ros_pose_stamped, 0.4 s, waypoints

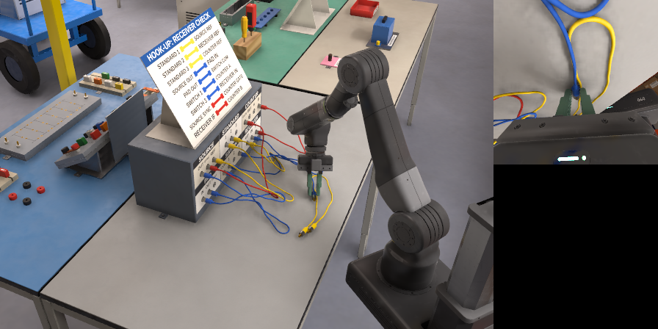R 452 66 19, -42 22 -88, -47 -88 0, 17. Camera -656 863 1136, 72 -36 -60, -44 -90 0
pose: {position: {x: 0.4518, y: 0.0659, z: 0.0190}, orientation: {x: -0.941, y: 0.234, z: 0.238, w: 0.059}}
gripper: {position: 0.0166}

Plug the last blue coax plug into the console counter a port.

pose: {position: {x: 0.4527, y: 0.0660, z: 0.0218}, orientation: {x: -0.941, y: 0.236, z: 0.236, w: 0.059}}
gripper: {position: 0.0000}
